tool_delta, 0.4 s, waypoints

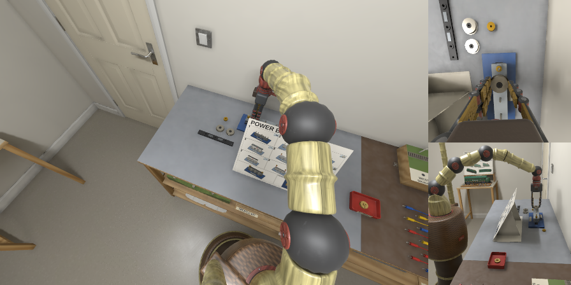R 231 768 609, 0 100 -1, 40 1 92, 42. Base. Camera 885, 0 87 49, 100 0 0

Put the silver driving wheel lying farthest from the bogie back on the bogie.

R500501512499500500491 B500500500
